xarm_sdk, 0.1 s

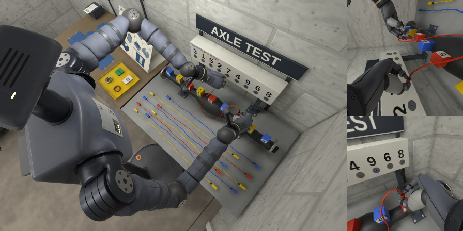R 631 -111 178, 31 60 -74, 91 -40 6, 4, tips 15 33 124, 16 58 125, 7 45 63, -10 43 56, -22 42 51. L 645 76 228, 72 20 -67, -27 96 1, 1, tips 15 -35 124, 16 -59 125, 7 -45 63, -10 -43 56, -22 -42 50. Base. Camera 270 -334 1027, 7 42 -91, 88 -46 -14
right.set_servo_cartesian([631.0, -111.0, 177.8, 175.7, -42.5, 69.2])
right.set_gripper_position(32)
right.move_thumb(15.4, 32.9, 123.6)
right.move_index(16.2, 57.7, 124.7)
right.move_middle(6.9, 45.2, 62.7)
right.move_ring(-10.3, 43.3, 55.6)
right.move_little(-22.1, 41.8, 50.6)
left.set_servo_cartesian([645.0, 76.4, 227.8, 179.5, 48.1, -164.8])
left.set_gripper_position(11)
left.move_thumb(15.1, -35.5, 124.3)
left.move_index(16.1, -58.7, 125.3)
left.move_middle(6.7, -44.7, 62.5)
left.move_ring(-10.0, -43.4, 55.8)
left.move_little(-22.0, -42.2, 50.3)
base.move(0.0, 0.0, 0.0)

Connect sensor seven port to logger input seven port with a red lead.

right.set_servo_cartesian([630.5, -110.9, 178.1, 175.6, -42.3, 69.3])
right.set_gripper_position(0)
right.move_thumb(16.3, 39.8, 121.6)
right.move_index(17.1, 51.1, 122.5)
right.move_middle(6.9, 45.4, 63.2)
right.move_ring(-10.4, 43.6, 55.5)
right.move_little(-21.5, 41.4, 51.0)
left.set_servo_cartesian([644.3, 76.4, 228.3, 179.6, 48.1, -164.6])
left.set_gripper_position(0)
left.move_thumb(15.9, -43.3, 121.8)
left.move_index(17.1, -50.4, 122.8)
left.move_middle(6.6, -44.8, 62.6)
left.move_ring(-10.2, -43.2, 55.7)
left.move_little(-21.7, -42.2, 50.3)
